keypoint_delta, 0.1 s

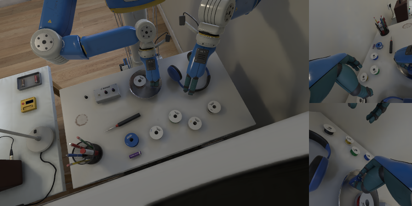R -15 647 335, 0 100 0, 13 0 -99, 5, tips 15 33 124, 16 60 125, 7 45 63. L 113 517 278, 0 100 0, 25 0 97, 69, tips 15 -5 125, 21 -89 125, 4 -89 125. Base. Camera 708, -2 94 35, 100 2 0

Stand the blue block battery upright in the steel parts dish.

R500507500501500496500500505t501512496i502488496m500500500 L500500500t500500500i500500500m500500500 B500500500
